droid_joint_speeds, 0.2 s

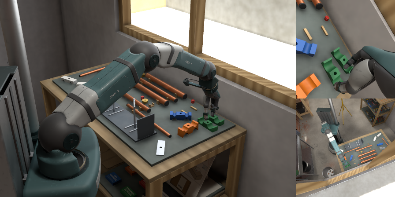R joints -38 61 60 36 -11, 610 435 72, -10 -22 -97, 67 70 -23, 26, tips 15 18 124, 15 76 126, 6 44 75. Torso joints 611. Base. Camera 209 -829 853, 10 88 -47, 99 -11 -1

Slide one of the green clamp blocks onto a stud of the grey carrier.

[-0.02, 0.14, -0.11, -0.44, 0.48, 0.72, 0.000, 0.000, 0.000, 0.000, 0.000, 0.000, 0.000, 0.000, 0.000, 0.000, 0.000, 0.000, 0.00]
